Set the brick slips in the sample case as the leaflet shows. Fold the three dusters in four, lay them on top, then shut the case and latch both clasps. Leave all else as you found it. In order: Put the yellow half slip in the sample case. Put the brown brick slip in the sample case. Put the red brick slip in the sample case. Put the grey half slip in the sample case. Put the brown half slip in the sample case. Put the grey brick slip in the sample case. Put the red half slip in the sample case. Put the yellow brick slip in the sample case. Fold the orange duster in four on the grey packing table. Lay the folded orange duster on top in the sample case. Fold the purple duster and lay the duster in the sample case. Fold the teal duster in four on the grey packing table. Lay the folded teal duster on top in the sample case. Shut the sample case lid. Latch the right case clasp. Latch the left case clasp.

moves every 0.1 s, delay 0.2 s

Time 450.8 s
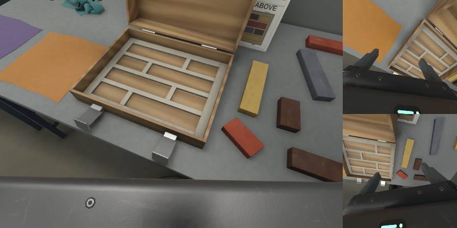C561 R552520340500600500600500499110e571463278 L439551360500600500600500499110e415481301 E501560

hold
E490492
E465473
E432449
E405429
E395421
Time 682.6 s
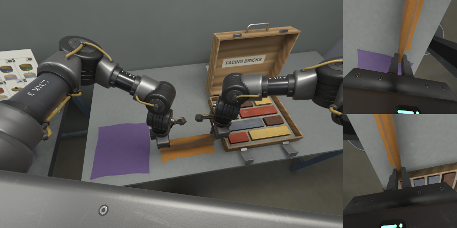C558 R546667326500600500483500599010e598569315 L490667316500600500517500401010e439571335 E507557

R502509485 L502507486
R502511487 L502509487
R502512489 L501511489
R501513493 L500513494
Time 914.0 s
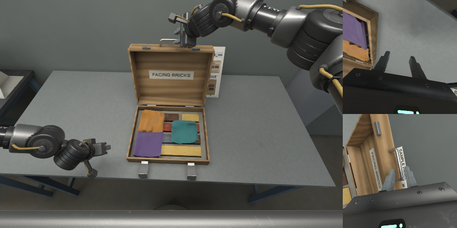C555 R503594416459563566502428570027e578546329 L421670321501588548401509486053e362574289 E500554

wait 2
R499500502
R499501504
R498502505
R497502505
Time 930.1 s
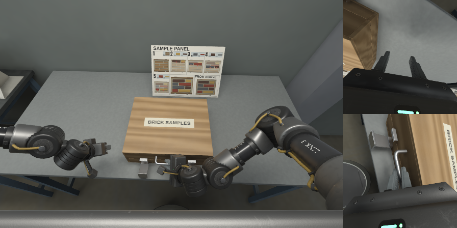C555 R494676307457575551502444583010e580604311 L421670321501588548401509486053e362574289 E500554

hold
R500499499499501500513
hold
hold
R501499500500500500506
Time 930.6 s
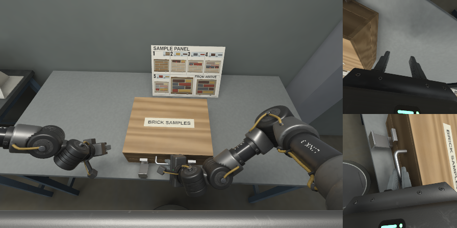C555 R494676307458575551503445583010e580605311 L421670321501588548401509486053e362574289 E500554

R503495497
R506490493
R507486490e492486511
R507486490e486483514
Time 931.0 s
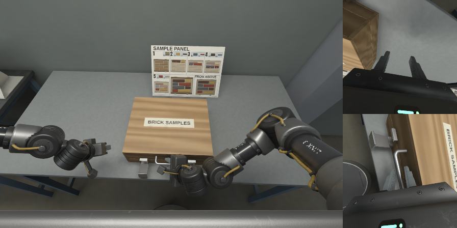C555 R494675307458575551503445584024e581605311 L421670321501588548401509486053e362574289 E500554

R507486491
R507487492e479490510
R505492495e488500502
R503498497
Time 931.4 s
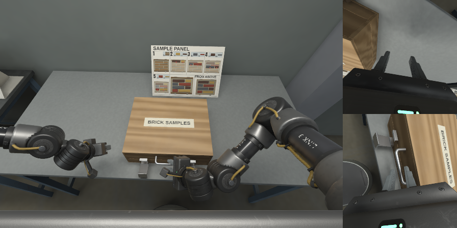C555 R497669303458575551503445584024e575598316 L421670321501588548401509486053e361574289 E500554

hold
hold
hold
R500500500
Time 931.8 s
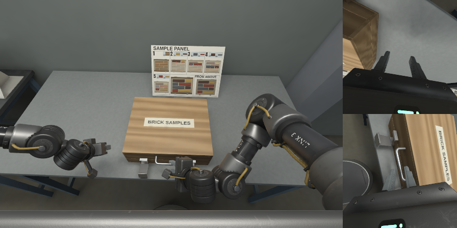C555 R499667301458575550503445584024e571597317 L421670321501588548401509486053e361574289 E500554

hold
R500499500
R500499502 B498500500
R500500503 B497500500
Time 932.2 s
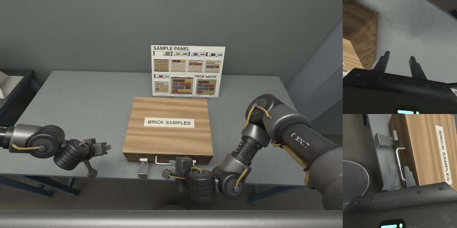C555 R499667301458575551503445584024e572597317 L421670321501588548401509486053e362574289 E500554

R500500504e530514487 B495500500
R500500505e535516483 B494500500
R501500507e533514483 B493500500
R501499509 B491500500
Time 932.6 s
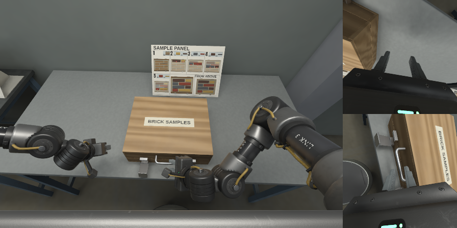C555 R498667302458575551503445584024e577600314 L422670321501588548401509486053e362574289 E500554

R500500511 B490500500
R499500511 B489500500
R500500512 B488500500
R500499514 B487500499
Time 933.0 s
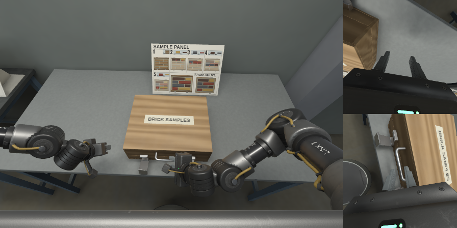C555 R498667306458575551503445584024e588605308 L421670321501588548401509486053e361574289 E500554

R502499514e513508489 B486500499
R501499515e509506492 B485500500
R500500515e505503496 B485500500
R499500517e502499499 B484500500
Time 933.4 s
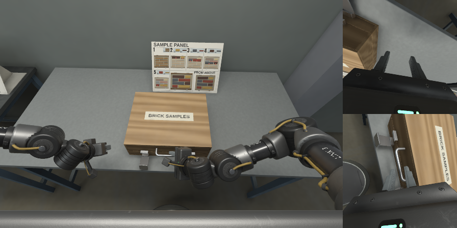C555 R498667311458575551503445584024e595608303 L421670321501588548401509486053e361574288 E500554

R500500517e501497501 B484500500
R500500517 B483500500
R501500517 B483500500
R500500517 B483500500
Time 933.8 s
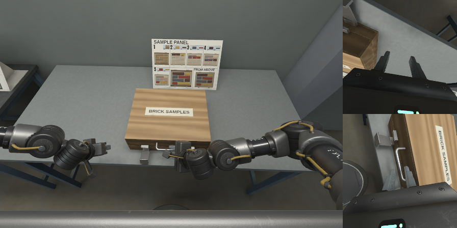C555 R498667319458575551503445584024e596608303 L421670321501588548401509486053e362574289 E500554

R500499517 B483500499
R500499518 B483500499
R500500517 B484500500
R500500516 B484500500
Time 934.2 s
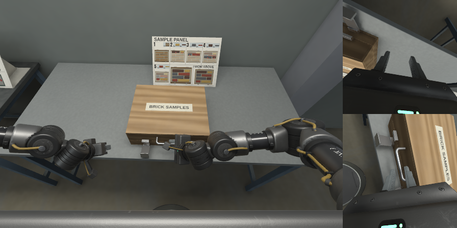C555 R498667325458575551503445584024e596607304 L421670321501588548401509486053e361574288 E500554

R500500516 B485500500
R500499516 B485500500
R500500514 B486500500
R500500513 B487500500
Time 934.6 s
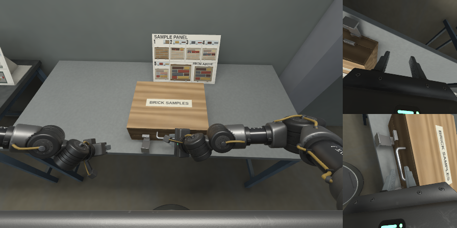C555 R498667333458575551503445584024e595605306 L421670321501588548401509486053e361574289 E500554

R500499513 B488500500
R500500512e497494505 B489500500
R500500511 B490500500
R500500509 B491500500
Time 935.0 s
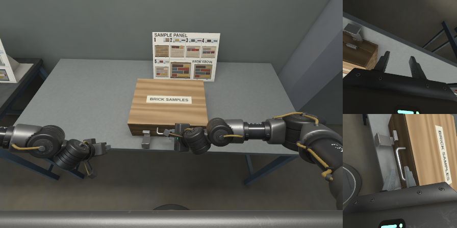C555 R498667338458575551503445584024e595604307 L421670321501588548401509486053e361574289 E500554

R500500508 B492500500
R500500506 B494500500
R501500505 B495500500
R501500504 B497500500
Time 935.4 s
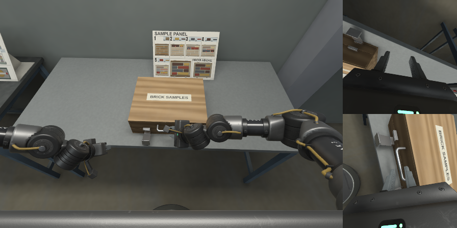C555 R498667342458575551503445584024e594602309 L421670321501588548401509486053e361574289 E500554

B498500500
hold
hold
hold
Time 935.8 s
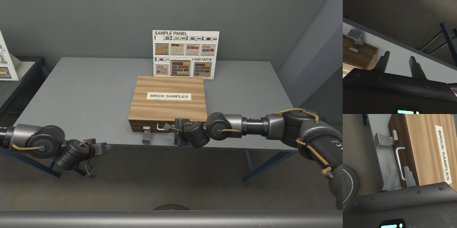C555 R498667344458575551503445584024e594602309 L421670321501588548401509486053e361574289 E500554

R501500499501499498503 L504500500
R503500497502497496505 L508501501501501500500
R505500495504495493500 L512502502502501501500
R507501494505493490504 L515502502502501501500
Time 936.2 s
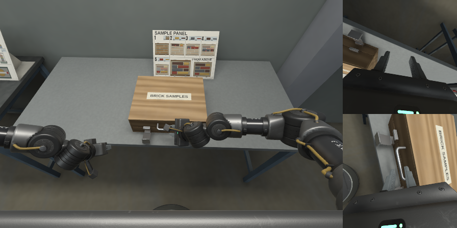C555 R498667344458575551502445583024e594602309 L422670321501588548401509486053e362574290 E500554

R508501492507491488500 L520502503503502501500
R510502491508490486503 L523503503503502501500
R510503492507490485500 L523505503503502501500
R510503492507489484503 L523504504503502501500
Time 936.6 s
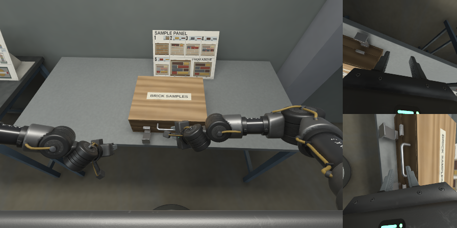C555 R501668341464577553484439577035e593600310 L429671322501586551401508489053e366578294 E500554

R510503492507489484500 L522504504503502501500e522511515
R510503492507488484500e490493507 L523504504503502501500e523511515
R510504493506488484500e489494507 L521505504503502501500
R510504494505489484505 L520505504503502501500
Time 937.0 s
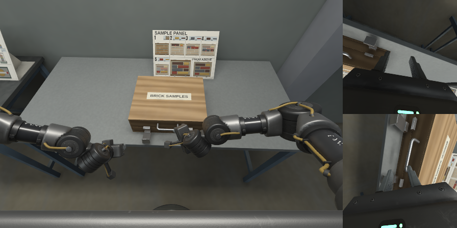C555 R506669338473578556459438566038e591598313 L439673324501584554401507492053e375583300 E500554

R509504495505489484500 L520505504503502501500
R509504496505489484500 L519505505503502501500
R509506496505488484500 L518505505503502502500
R509507496505488484505 L518505505503502502500
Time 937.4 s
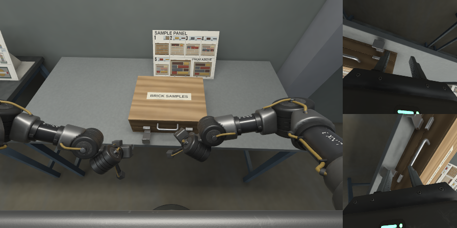C555 R509670335479579558438443554043e587597315 L446675326502582557400506495053e383588304 E500554

R510508497504489484500 L517506505502502501500
R509509496504489484500 L517506505502502501500
R509510496504488484500 L516506506503502501500
R509511497503488484505 L516506505503501501503
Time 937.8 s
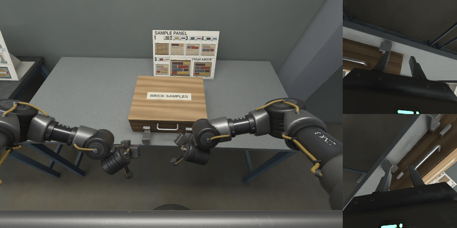C555 R513673334488578561417459537048e582598315 L454677328502580561400504498053e390592307 E500554

R509511498503489484500 L515505506503501501500
R509512497503489484500 L514507505502502502500
R507512497502490486500 L513505506502502501500
R507511499502491487500e486500501 L511505505502501501500
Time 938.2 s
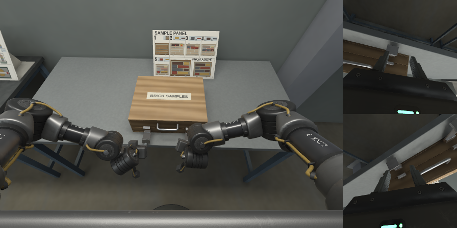C555 R517677332495577564405478520053e577600315 L460680331501577564400502500056e398594309 E500554

R505509500501492489500e488499502 L508504504
R504507500501494491503e490501501 L506504503501501501500
R503506499501495493500e493502500 L505503502
R502504499501497495500 L504502502
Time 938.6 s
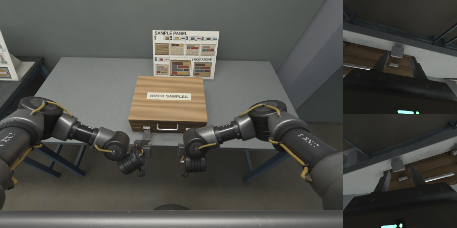C555 R519682332500576565400494507053e572601315 L464682333501576565400500501056e404595311 E500554

R502502500
hold
hold
hold
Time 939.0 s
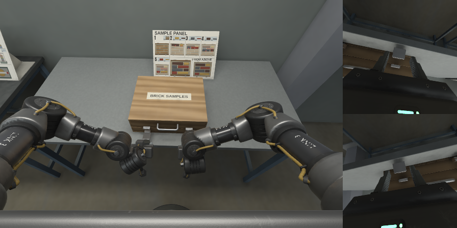C555 R520683332502575566400500503053e570602314 L466683333501575566400500502056e406596312 E500554

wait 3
R500501501 L500501501
R500503502 L500502502
R500504503 L501503504
R500505503499499500500 L500504504
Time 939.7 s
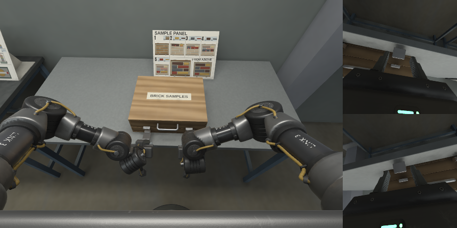C555 R520683332502575566400500503056e570602315 L466683334501575566400500502056e406595312 E500554

R500504504 L500505504
R501504504 L500505503
R501504503 L501505503
R501504504 L500504504
